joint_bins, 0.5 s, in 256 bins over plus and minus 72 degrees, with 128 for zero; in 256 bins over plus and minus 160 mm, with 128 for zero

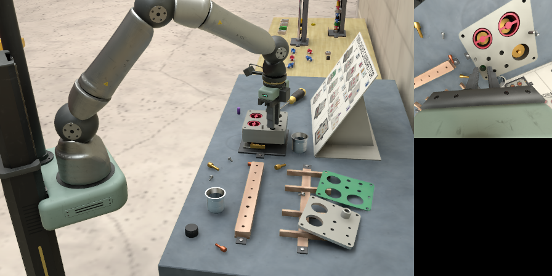R joints 26 33 17 89 -11 59 53, 584 -136 100, 0 0 -100, 86 51 0, 20. Torso joints 478. Base. Camera -150 -1234 746, 37 80 -47, 90 -44 -4

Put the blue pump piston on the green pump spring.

128 126 139 123 125 129 111 46 128 128 128 128
